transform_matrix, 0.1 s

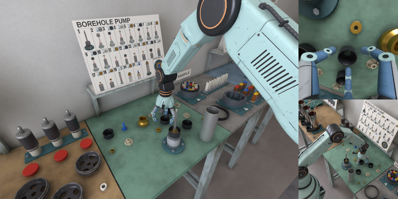R 525 -83 828, 0 0 -100, 98 18 0, 70, tips 0 -43 146, 37 22 145, -37 22 145. Base. Camera 75 308 1336, 70 -46 -55, -57 -82 -3
matrix: -0.183 0.983 0.000 0.525 0.983 0.183 -0.003 -0.083 -0.003 0.000 -1.000 0.828; gripper: 0.070; thumb: 0.000 -0.043 0.146; index: 0.037 0.022 0.145; middle: -0.037 0.022 0.145
base: 0.000 0.000 0.000

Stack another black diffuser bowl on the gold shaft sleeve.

matrix: -0.182 0.983 0.001 0.525 0.983 0.182 -0.003 -0.083 -0.003 0.000 -1.000 0.828; gripper: 0.056; thumb: 0.000 -0.032 0.147; index: 0.027 0.016 0.147; middle: -0.028 0.016 0.147
